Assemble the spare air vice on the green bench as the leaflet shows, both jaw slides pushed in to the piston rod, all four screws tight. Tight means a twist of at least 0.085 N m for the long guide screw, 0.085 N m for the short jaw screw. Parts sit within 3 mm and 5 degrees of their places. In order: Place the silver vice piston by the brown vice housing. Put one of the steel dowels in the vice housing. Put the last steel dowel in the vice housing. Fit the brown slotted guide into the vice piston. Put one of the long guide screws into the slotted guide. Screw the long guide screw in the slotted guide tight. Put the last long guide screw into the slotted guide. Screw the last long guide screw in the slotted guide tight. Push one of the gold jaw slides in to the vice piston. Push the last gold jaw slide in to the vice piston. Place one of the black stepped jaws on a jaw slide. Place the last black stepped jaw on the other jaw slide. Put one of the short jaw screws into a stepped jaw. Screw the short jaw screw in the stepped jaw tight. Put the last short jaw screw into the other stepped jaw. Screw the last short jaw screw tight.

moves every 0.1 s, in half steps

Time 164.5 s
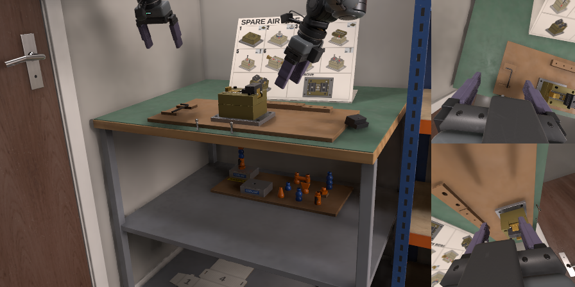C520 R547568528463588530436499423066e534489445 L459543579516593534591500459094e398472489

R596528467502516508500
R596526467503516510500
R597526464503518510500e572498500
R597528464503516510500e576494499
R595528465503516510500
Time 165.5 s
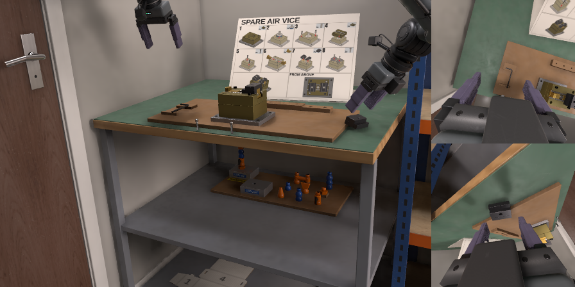C520 R587582514459580543420491440066e564487449 L459543579516593534591500459094e398472490

hold
R499512503
R500524507
R497526506501498502500
R496526505
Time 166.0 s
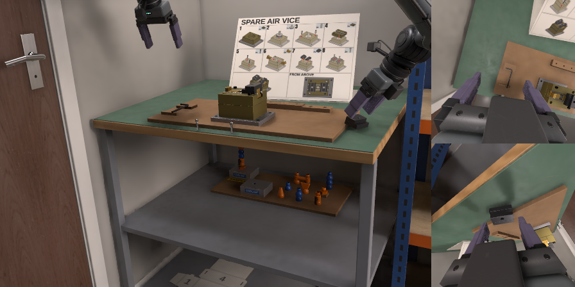C520 R587586514459580543420491440066e566487452 L459543579516593534591500459094e398472490

R497524502
R497520502
R497512499
R500504500
hold
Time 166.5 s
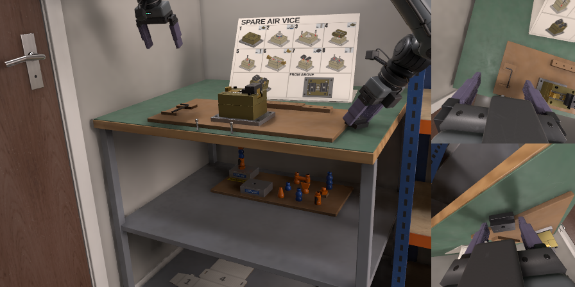C520 R586591515458580543421491440066e568487455 L459543579516593534591500459094e398472490

hold
R500500500500500500460
R500500500500500500460
R500500500500500500460
hold
R500500500500500500460
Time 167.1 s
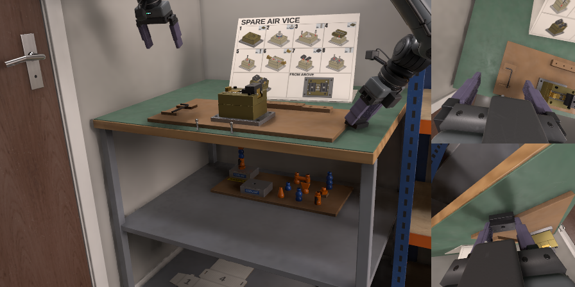C520 R586591515458580543421491440050e568487455 L459543579516593534591500459094e398472490

R500500500500502500490
R500496500500502500490
R500476500500500500490
R498452504
R485436506499498498500
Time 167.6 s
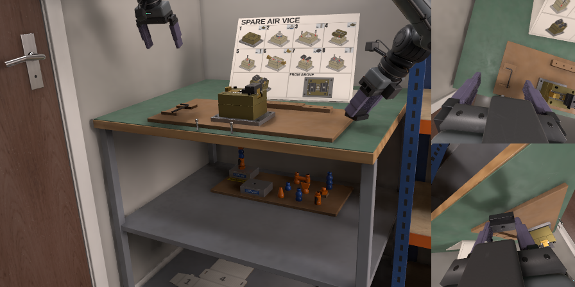C520 R586585515459580543420491440050e565488452 L459543579516593534591500459094e398472489

R465432511501494497500
R436444521503492494500
R416460531502490492500
R406468537501488490500
R408468537503486489500
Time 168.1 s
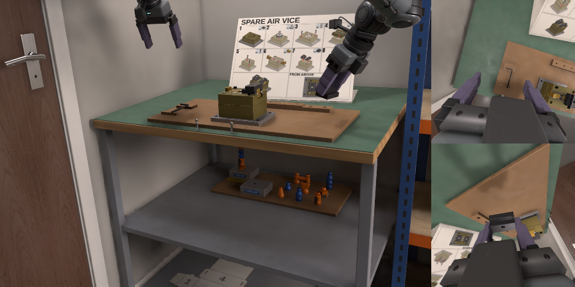C520 R566571523462584540426498433050e547489444 L459543579515593534591500459094e398472490

R409470535503486489500
R408470533501488490500
R406468534501488490500
R407468536503488489500
R407468536503486489500
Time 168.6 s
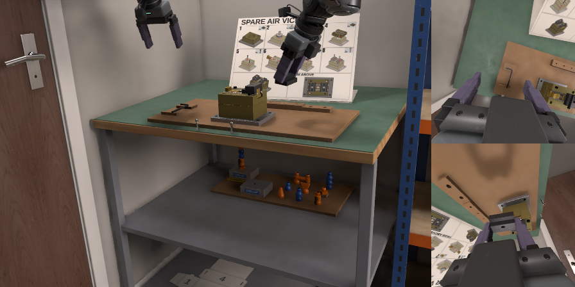C520 R540563532466587536435506424050e529487441 L459543579515593534591500459094e398472490

R406470534501486490500
R406468534501488490500
R409470535501488490500e495494484
R411476534501486490500e520502491
R416486531501486490500e532508502
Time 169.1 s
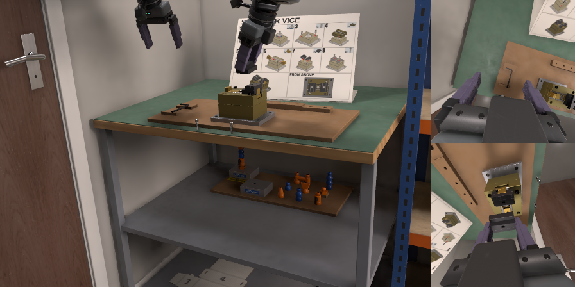C520 R515556542470590532446512417050e525485438 L459543579516593534591500459094e398472490

R437514523500490493500
R461540513500494496500
R482546506
R494540501
R500522500
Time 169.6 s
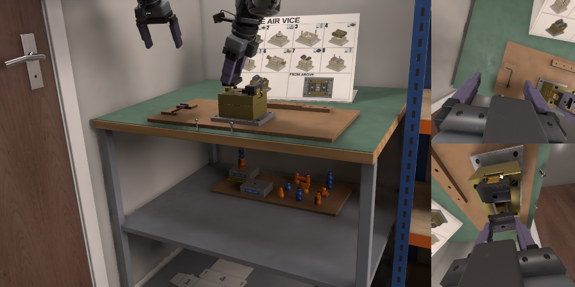C520 R507565544472591531450514414050e531488442 L459543579515593534591500459094e398472490

R503506501
hold
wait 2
R500502500
R500506500
R501506502
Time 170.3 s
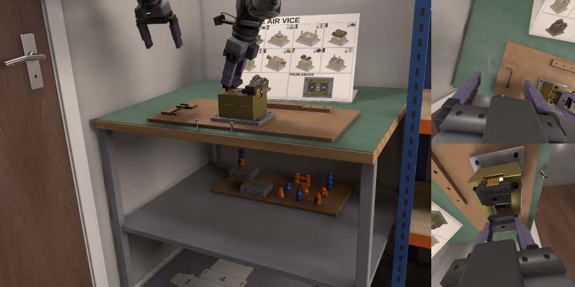C520 R507566544472591531450514415050e531488442 L459543579516593534591500459094e398472489

R502504503
R502502503
R502500503
hold
R501500502498500501500
